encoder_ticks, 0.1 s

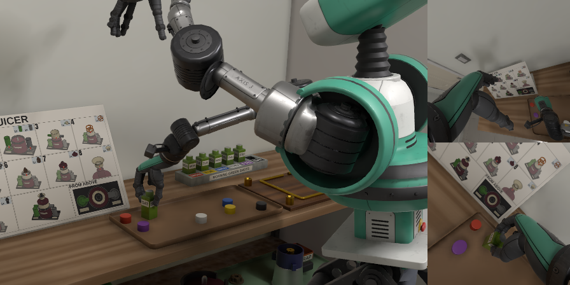R joints 85 27 -95 85 43 -69 80, 607 -71 57, 0 -1 -100, 98 -18 0, 29, tips 15 25 124, 24 69 125, 6 69 125, -10 40 66, -21 39 59. L joints 114 -1 -52 52 50 -104 40, 596 -13 493, 0 0 -100, -100 0 0, 96, tips 15 12 123, 21 -106 124, 4 -106 125, -13 -107 122, -28 -104 102. Torso joints 245. Base. Camera -231 1146 637, 45 -85 -27, -87 -48 4
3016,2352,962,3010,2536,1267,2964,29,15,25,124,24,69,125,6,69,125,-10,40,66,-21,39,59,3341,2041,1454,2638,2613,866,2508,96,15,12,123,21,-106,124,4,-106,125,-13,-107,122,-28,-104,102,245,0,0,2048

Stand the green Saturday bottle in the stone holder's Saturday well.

3021,2357,966,3016,2540,1261,2960,12,17,46,117,23,59,122,5,60,121,-10,40,63,-21,39,56,3341,2041,1454,2639,2613,865,2508,96,15,12,123,21,-106,124,4,-106,125,-13,-107,122,-28,-104,102,245,0,0,2048
